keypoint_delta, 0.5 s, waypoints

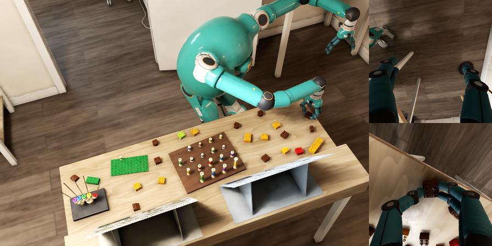R 573 1578 1241, -1 100 0, 75 1 -66, 25, tips 0 -20 144, 12 22 145, -12 22 145. L 799 1454 1604, 1 100 0, 99 -1 11, 126, tips 0 75 145, 12 -74 147, -12 -74 147. Base. Camera 2362, -5 79 61, 100 6 0

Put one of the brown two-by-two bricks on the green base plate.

R329405452511501488490500509t500528486i500476491m500477491 L500500500 B500500500
